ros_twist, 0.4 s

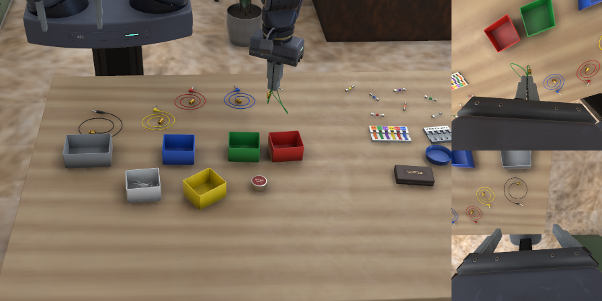R 441 -62 231, 0 0 -100, 0 -100 0, 110. L 557 382 118, 0 0 -100, -53 -85 0, 2. Camera 1771 104 942, -76 11 -64, 12 99 2

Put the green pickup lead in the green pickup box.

right_twist: {linear: {x: 0.000, y: 0.000, z: 0.000}, angular: {x: 0.00, y: 0.00, z: 0.00}}
right_gripper: {position: 0.110}
left_twist: {linear: {x: 0.070, y: -0.056, z: 0.041}, angular: {x: 0.00, y: 0.01, z: -1.07}}
left_gripper: {position: 0.000}
